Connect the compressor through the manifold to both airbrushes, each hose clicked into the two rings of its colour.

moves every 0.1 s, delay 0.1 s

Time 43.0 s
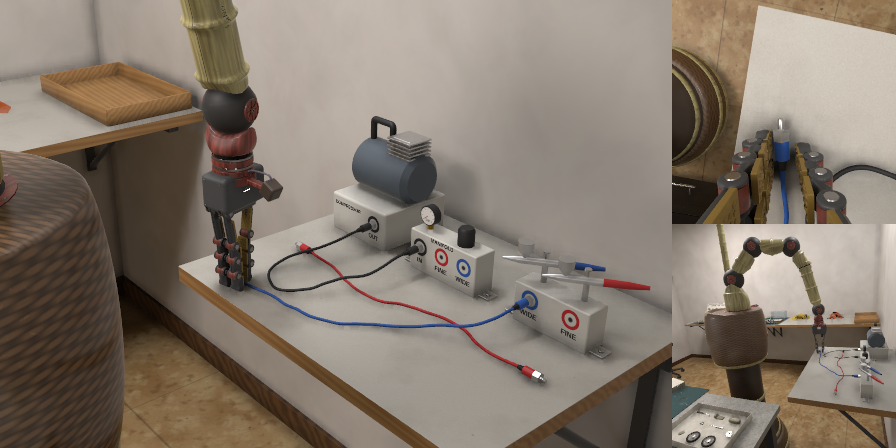C525 R464665563500600500558500581020e445499529

R500490498500500500483
R501480498500501500500
R508472494501506500500
R516471486500513500500
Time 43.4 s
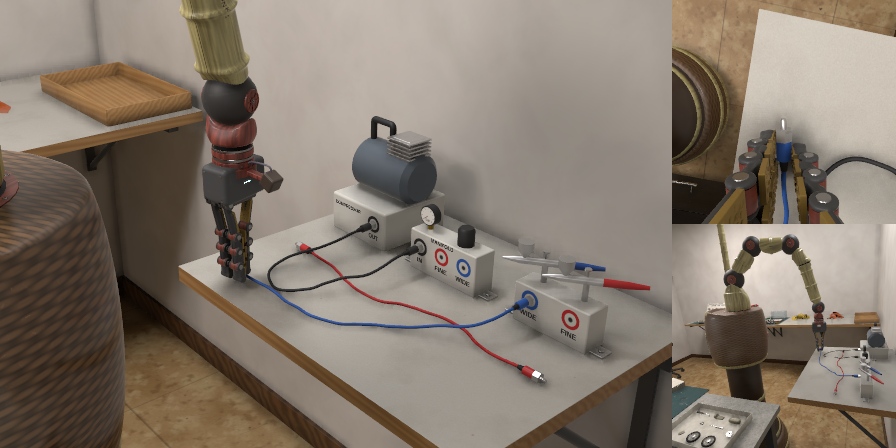C525 R464662562501600500559500581012e444495528

R527479479500521500500
R534490474500527501500
R538497473500530501500
R540497475499530500500
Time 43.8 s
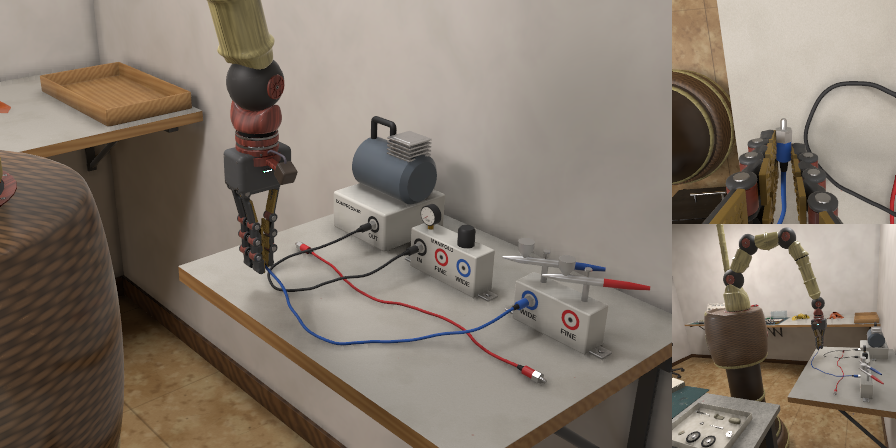C525 R476654553499600501582500557011e450488520

R541497478499530499500
R541496482499530499500
R543496487499530499500
R544495490500529499500
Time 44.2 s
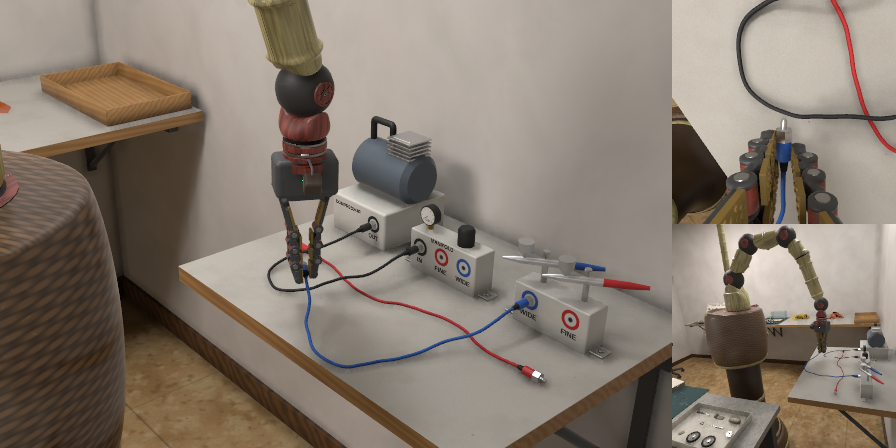C525 R494653545499600500599501516011e461489513

R544496493500529499500
R545495496500530499500
R545495497499530499500
R544495498499530499500
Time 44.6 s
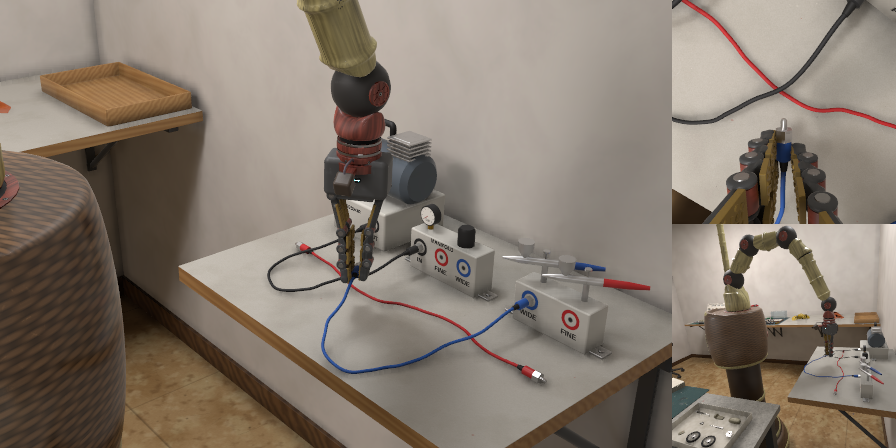C525 R514652543499600500596501473011e470492508

R544496499500530499500
R544497500500529499500
R541502503500523499500
R536508507500517499500
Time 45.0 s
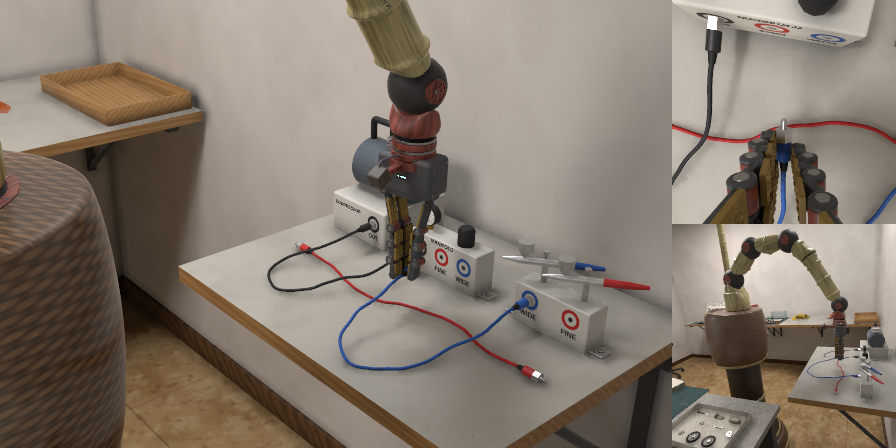C525 R530651543499600500579500439011e479498505

R526511508500509499500
R516509508
R506504505501501499500
R500500501
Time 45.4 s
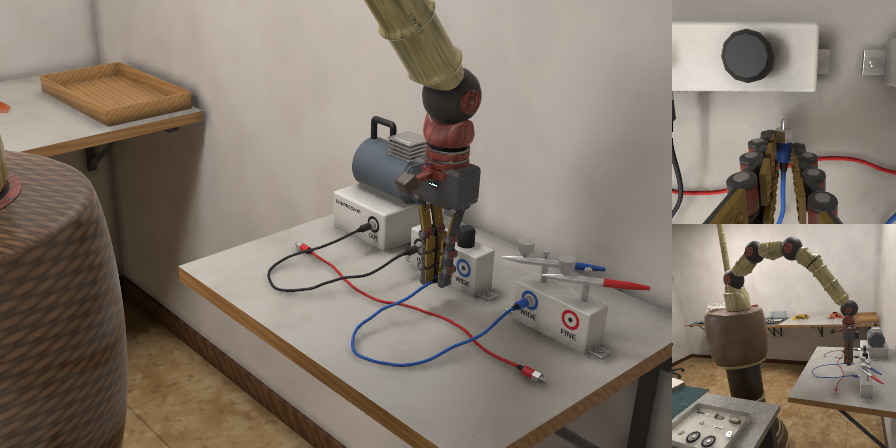C525 R543656546499600499568500427011e484508506

R498498499
hold
hold
hold
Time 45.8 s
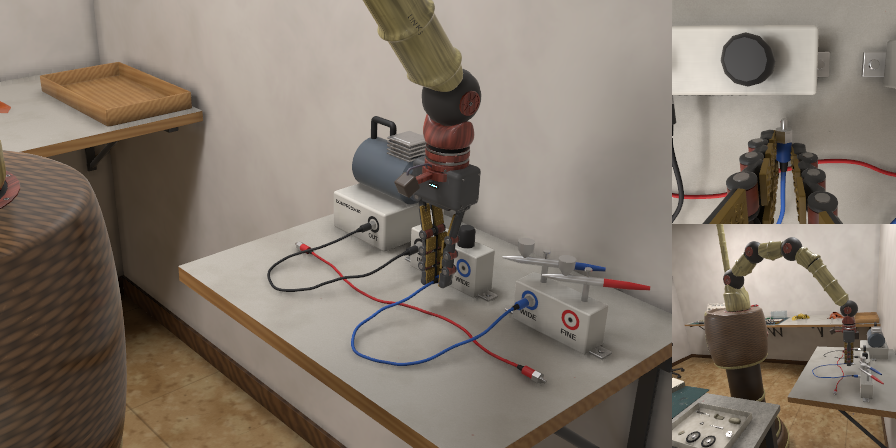C525 R543656546500600500568500427011e484509506

R498498500
R497498500
hold
hold
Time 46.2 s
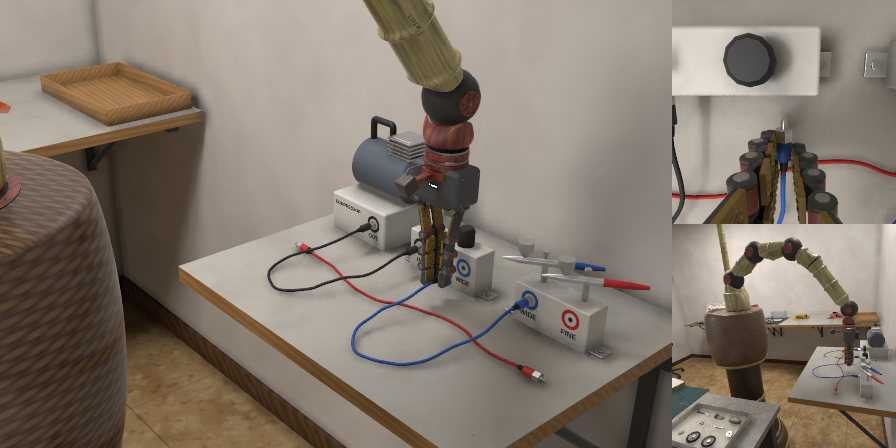C525 R543656547500600500568500427011e484509506

hold
R505498504
R511498509
R512498510
R509498507
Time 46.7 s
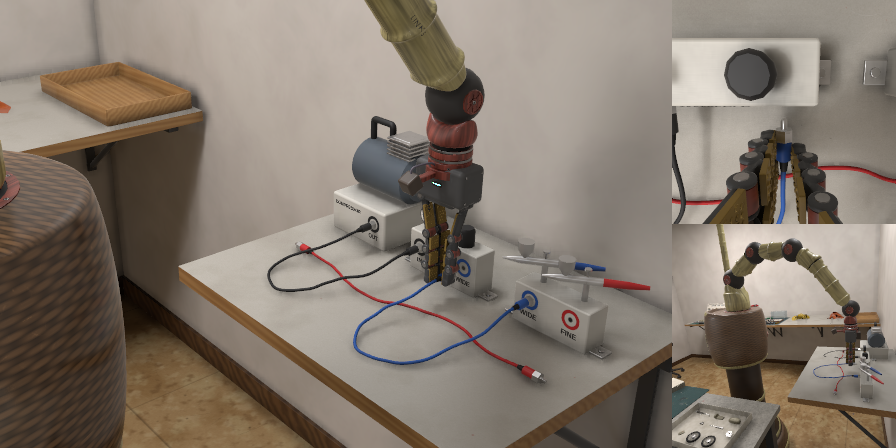C525 R544656548500600500568500427011e485511507

R507496506
R508495506
R511493509
R514492512
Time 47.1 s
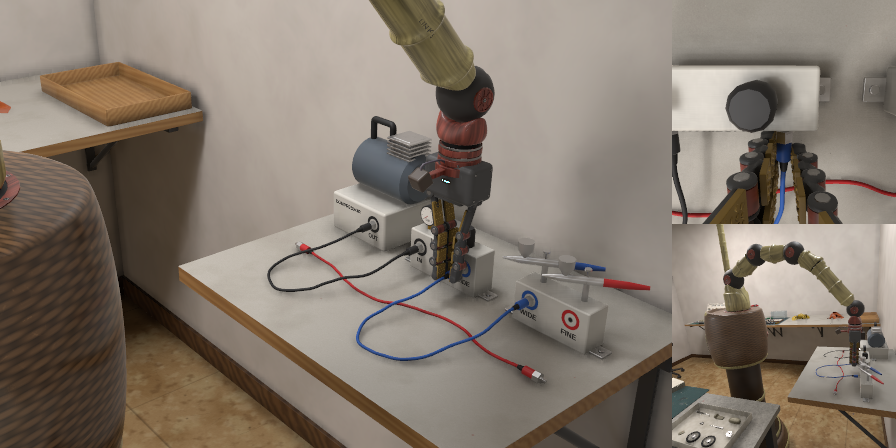C525 R548656551499600499568500427011e486514508

R518490515
R521488517
R519488516
R517489514
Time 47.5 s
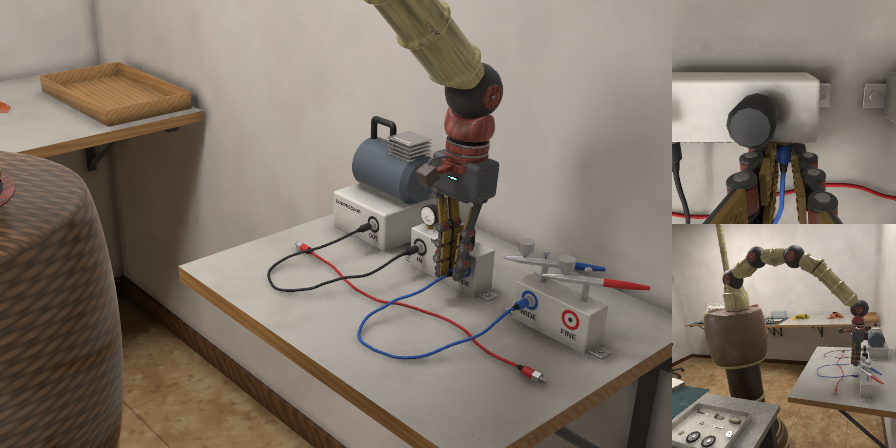C525 R549656552496600497568501427011e487519509

R512491510
R507494505
R502496502
R499498499503500496500
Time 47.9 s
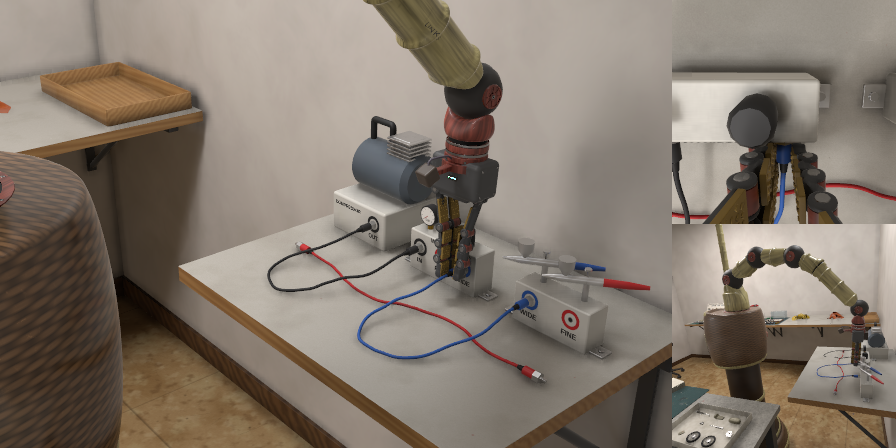C525 R549656552497600498568500427011e487518509

R498498499
hold
hold
R499498499500500499519
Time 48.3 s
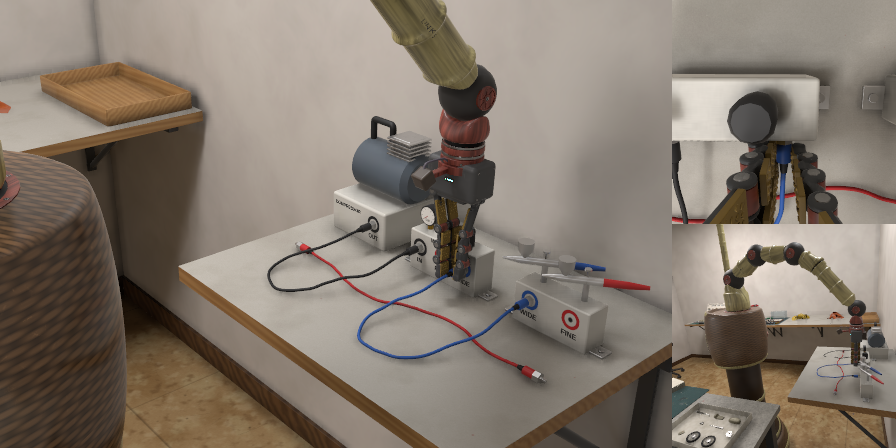C525 R549656552500600500568500427011e486515508

hold
hold
hold
hold
